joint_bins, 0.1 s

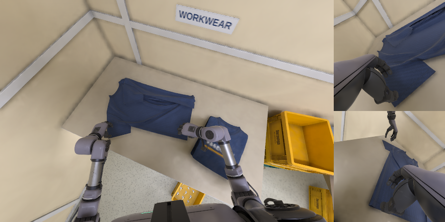R joints -15 17 113 -131 75 122, 322 -138 61, 1 3 -100, 47 88 3, 46, tips 15 16 124, 23 77 125, 5 78 125, -14 78 122, -35 79 109. L joints -17 21 118 13 -62 12, 401 354 62, 2 1 -100, -100 -2 -2, 46, tips 15 -16 124, 23 -77 125, 5 -78 125, -14 -78 122, -35 -79 109. Torso joints 595. Base. Camera 216 -6 802, 36 -4 -93, -11 -99 0

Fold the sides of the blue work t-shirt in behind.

127 127 129 126 129 128 124 128 128 128 128 128 128 128 128 128 128 128 128 128 128 128 128 128 128 128 128 128 124 128 128 128 128 128 128 128 128 128 128 128 128 128 128 128 128 128 128 128
